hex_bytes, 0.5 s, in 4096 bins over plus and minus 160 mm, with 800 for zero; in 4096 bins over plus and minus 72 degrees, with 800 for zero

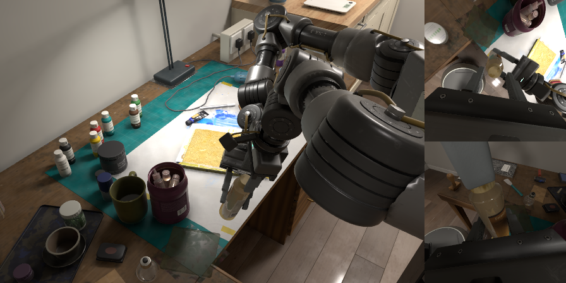R 48 655 557, -27 50 -82, -95 -26 16, 43. L 74 556 544, -23 95 20, -3 -21 98, 48. Camera 792, 0 64 76, 100 1 0

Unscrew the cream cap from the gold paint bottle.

800800800800800800B2C7F88068828008008008F8
